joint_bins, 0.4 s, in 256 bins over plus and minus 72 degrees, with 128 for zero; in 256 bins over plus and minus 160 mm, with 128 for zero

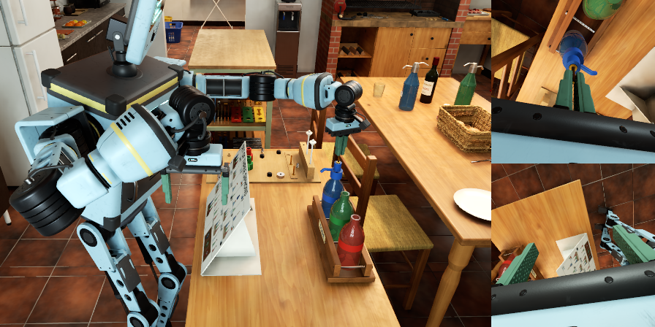R joints 114 54 -72 103 104 -115 -56, 421 -298 445, 0 -1 -100, -94 -34 0, 110. L joints 102 25 -76 40 79 -98 -34, 640 317 299, 1 0 -100, -74 -67 0, 5. Torso joints 499. Base. Camera 771 -914 941, -31 81 -50, 93 37 2

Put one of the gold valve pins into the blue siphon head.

128 128 128 128 128 128 128 255 127 128 128 128 128 129 128 1 128 128 128 128
